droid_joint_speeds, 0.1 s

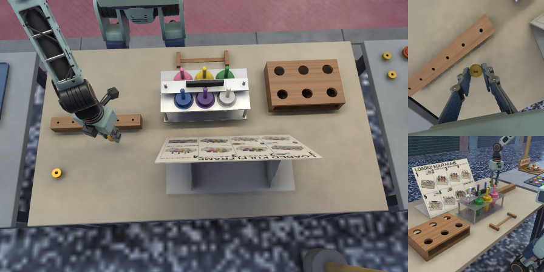R joints 32 49 32 101 -38 41 -137, 531 -70 72, 1 0 -100, 37 93 0, 29. Torso joints 405. Base. Camera 866 207 1022, -32 2 -95, 5 100 1

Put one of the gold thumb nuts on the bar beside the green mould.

[-0.19, -0.21, 0.19, 0.15, 0.08, 0.11, 0.06, 0.85, 0.000, 0.000, 0.000, 0.00]
